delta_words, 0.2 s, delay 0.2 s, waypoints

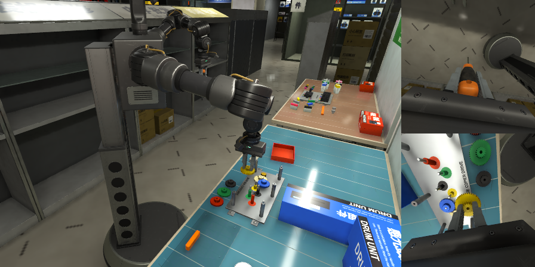R 207 572 835, 1 100 0, -86 1 51, 21. L 19 370 1524, 0 100 0, -53 0 -85, 33. Base. Camera 661, 1 45 89, 100 -2 0

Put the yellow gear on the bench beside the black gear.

R left 28 down 15 away 38 tipaway 0 close 21 L away 1 tipaway 0 close 31 B500500501
